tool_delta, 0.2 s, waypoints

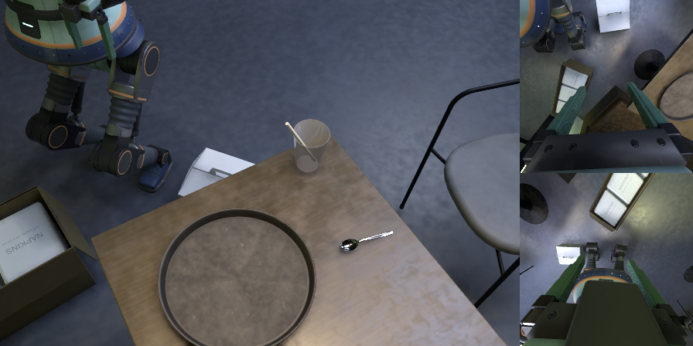R -714 753 977, 0 100 0, -90 0 43, 80. L -371 785 907, 1 100 -3, 91 -2 -42, 80. Camera 1082, 0 81 58, 100 0 0

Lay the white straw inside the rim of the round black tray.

R500500500 L516543500492494495500
